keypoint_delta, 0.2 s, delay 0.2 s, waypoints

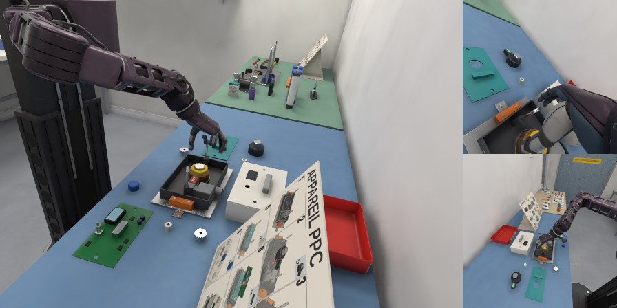R -27 404 712, 1 100 0, 100 -1 6, 71, tips 13 -2 104, 20 81 105, 5 81 105, -8 34 56, -18 33 50. Base. Camera 1358, 6 50 86, 99 -11 0

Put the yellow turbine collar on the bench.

R492507459494498528497501470t500500500i500501500m500500500r500500500l500500499 B500500500
